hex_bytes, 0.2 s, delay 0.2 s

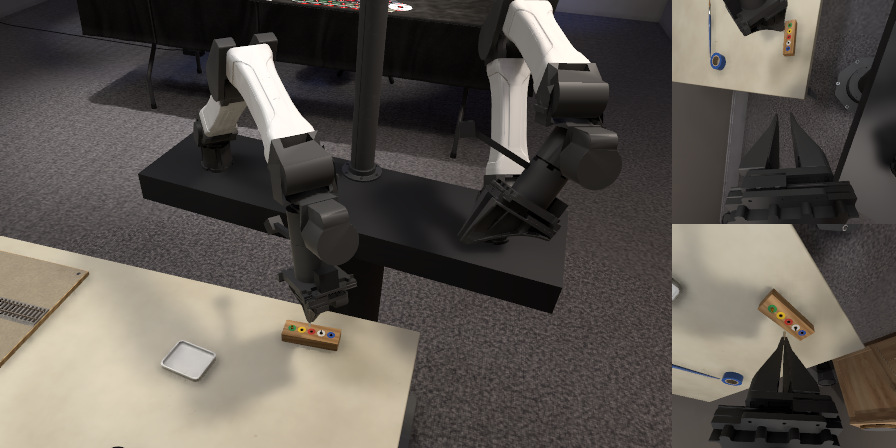R -20 617 573, 13 96 -27, 89 1 46, 1. L 207 479 610, -49 83 -28, 2 33 94, 16. Camera 679, 2 61 79, 100 -3 0

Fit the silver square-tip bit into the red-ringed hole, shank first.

82B81B83B7FD8107FCFEF800800800800800800C9B
